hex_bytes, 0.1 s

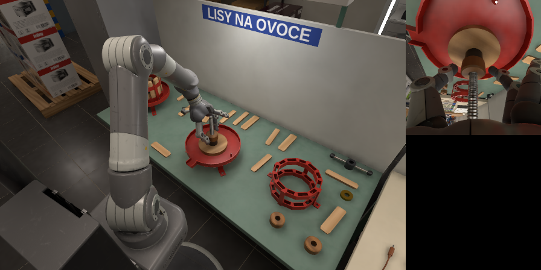R -19 782 799, 33 93 -18, 47 0 88, 69, tips 0 -47 175, 30 122 159, 0 45 178, -30 125 157. Base. Camera 926, -5 70 71, 100 7 0

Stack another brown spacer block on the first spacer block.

7DF7FC7CA8008008008A3800800800800800800800800800800800800800800800
